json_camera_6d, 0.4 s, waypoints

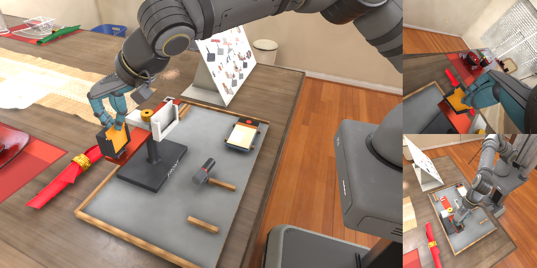R -164 -18 468, -6 75 66, -97 -19 14, 0, tips 13 32 105, 16 46 105, 4 44 106. Base. Camera 515, 2 -77 -64
{"arm": {"position": [-0.164, -0.018, 0.468], "rotation": [-0.229, 0.634, -0.739, -0.972, -0.193, 0.135], "gripper": 0.000, "thumb": [0.013, 0.032, 0.105], "index": [0.016, 0.046, 0.105], "middle": [0.004, 0.044, 0.106]}, "base": [0.000, 0.000, 0.000]}

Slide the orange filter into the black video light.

{"arm": {"position": [-0.164, -0.018, 0.468], "rotation": [-0.229, 0.634, -0.739, -0.972, -0.193, 0.135], "gripper": 0.015, "thumb": [0.013, 0.022, 0.104], "index": [0.016, 0.056, 0.105], "middle": [0.004, 0.056, 0.105]}, "base": [0.000, 0.000, 0.000]}
